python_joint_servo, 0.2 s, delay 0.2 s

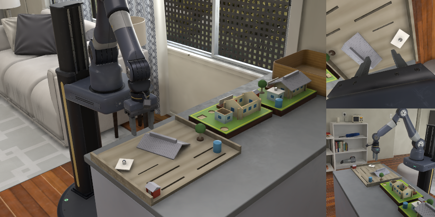R joints 27 41 89 0 51 -13, 468 -203 136, 0 1 -100, -25 -97 -1, 62. Torso joints 544. Base. Camera 1328 -1075 822, -59 68 -44, 77 64 -3
arm.servo_j([0.465, 0.708, 1.548, 0.006, 0.889, -0.220])
arm.gripper.move(0.062)
torso.move(0.544)
base.move(0.000, 0.000, 0.000)

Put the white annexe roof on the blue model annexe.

arm.servo_j([0.615, 0.848, 1.476, 0.005, 0.821, -0.359])
